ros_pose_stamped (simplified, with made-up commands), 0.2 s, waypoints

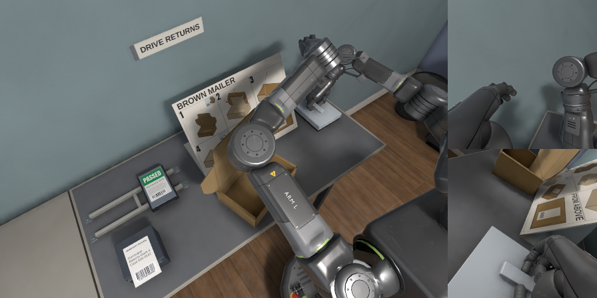R 609 -149 850, -2 1 -100, -9 100 1, 8, tips 17 30 107, 19 60 108, 6 45 63, -10 43 56, -22 42 51. L 613 -87 1078, 27 -16 -95, -81 49 -32, 96, tips 15 29 113, 21 -123 113, 4 -123 115, -12 -123 111, -29 -119 90. Base. Camera 74 426 1644, 54 -17 -82, -41 -91 -8
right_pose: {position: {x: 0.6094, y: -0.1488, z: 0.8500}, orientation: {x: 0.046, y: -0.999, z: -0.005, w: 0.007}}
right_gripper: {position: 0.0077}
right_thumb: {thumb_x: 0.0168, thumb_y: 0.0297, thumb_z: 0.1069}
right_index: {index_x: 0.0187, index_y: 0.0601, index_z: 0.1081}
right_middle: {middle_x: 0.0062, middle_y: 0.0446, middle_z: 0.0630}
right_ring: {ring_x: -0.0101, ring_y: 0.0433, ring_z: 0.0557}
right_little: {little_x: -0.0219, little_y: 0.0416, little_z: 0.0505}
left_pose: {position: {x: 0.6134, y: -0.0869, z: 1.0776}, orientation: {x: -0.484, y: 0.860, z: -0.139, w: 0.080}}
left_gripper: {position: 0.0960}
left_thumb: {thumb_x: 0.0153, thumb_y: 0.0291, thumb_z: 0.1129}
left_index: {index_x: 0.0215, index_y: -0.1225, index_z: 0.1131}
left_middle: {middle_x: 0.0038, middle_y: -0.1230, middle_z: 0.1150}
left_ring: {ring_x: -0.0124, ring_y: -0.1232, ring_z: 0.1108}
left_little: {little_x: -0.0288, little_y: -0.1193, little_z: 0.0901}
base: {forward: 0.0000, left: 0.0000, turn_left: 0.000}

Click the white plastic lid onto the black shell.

right_pose: {position: {x: 0.6089, y: -0.1489, z: 0.8300}, orientation: {x: 0.046, y: -0.999, z: -0.002, w: 0.013}}
right_gripper: {position: 0.0000}
right_thumb: {thumb_x: 0.0188, thumb_y: 0.0466, thumb_z: 0.0973}
right_index: {index_x: 0.0227, index_y: 0.0399, index_z: 0.0955}
right_middle: {middle_x: 0.0062, middle_y: 0.0446, middle_z: 0.0629}
right_ring: {ring_x: -0.0104, ring_y: 0.0427, ring_z: 0.0559}
right_little: {little_x: -0.0213, little_y: 0.0412, little_z: 0.0514}
left_pose: {position: {x: 0.6144, y: -0.0870, z: 1.0772}, orientation: {x: -0.484, y: 0.860, z: -0.139, w: 0.079}}
left_thumb: {thumb_x: 0.0152, thumb_y: 0.0295, thumb_z: 0.1126}
left_middle: {middle_x: 0.0036, middle_y: -0.1232, middle_z: 0.1152}
left_ring: {ring_x: -0.0123, ring_y: -0.1233, ring_z: 0.1107}
left_little: {little_x: -0.0283, little_y: -0.1188, little_z: 0.0906}
base: {forward: -0.0001, left: 0.0002, turn_left: 0.000}
